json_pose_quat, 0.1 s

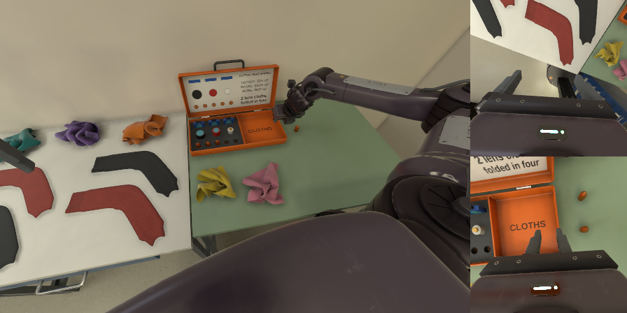R 560 -460 98, 48 -15 -87, -30 -95 0, 30. L 428 280 377, 0 0 -100, 2 -100 0, 110. Base. Head -26 54. Camera 120 -33 638, 52 -25 -81, -43 -90 0
{"right": {"position": [0.560, -0.460, 0.098], "rotation": [0.039, 0.955, -0.149, 0.255], "gripper": 0.030}, "left": {"position": [0.428, 0.280, 0.377], "rotation": [0.002, 1.000, 0.010, -0.002], "gripper": 0.110}, "base": [0.000, 0.000, 0.000], "head": [-0.449, 0.949]}

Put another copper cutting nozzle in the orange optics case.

{"right": {"position": [0.551, -0.505, 0.097], "rotation": [0.040, 0.954, -0.155, 0.254]}}
